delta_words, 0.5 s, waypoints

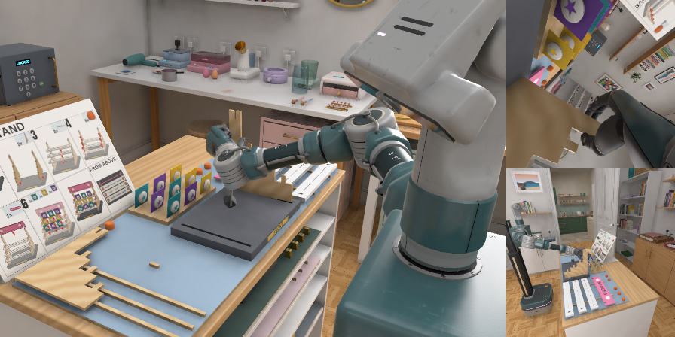R -29 448 1206, 46 -1 89, -89 -2 46, 29, tips 14 27 124, 24 70 125, 7 71 125, -10 43 56, -22 42 51. Base. Camera 624, 2 40 92, 100 -4 0

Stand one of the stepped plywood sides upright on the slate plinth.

R right 5 down 8 near 4 tipaway 1 tipleft 2 close 14t505534486i498483495m499482493r500499500l501499501 B500500500
